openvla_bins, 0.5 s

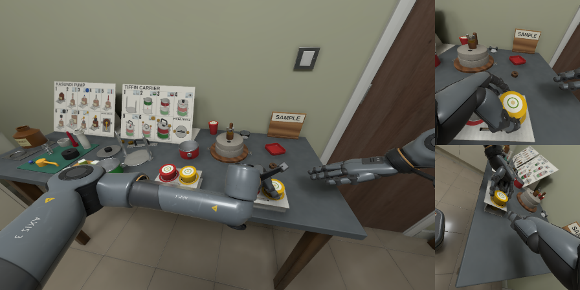R 402 145 452, 5 85 52, -78 -29 55, 27, tips 58 103 74, 33 141 99, 6 153 101, -22 142 101. L 183 142 497, 65 63 42, 11 47 -88, 37, tips 17 -8 124, 27 -80 125, 6 -45 64, -14 -42 57. Base. Camera 464, 0 -83 -56

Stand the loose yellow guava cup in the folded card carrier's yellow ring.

128 128 128 128 128 128 73 128 128 128 128 128 128 128 128 128 128 128 128 127 122 124 128 128 128 129 129 136 128 129 118 127 128 129 131 128 128 131 128 128 128
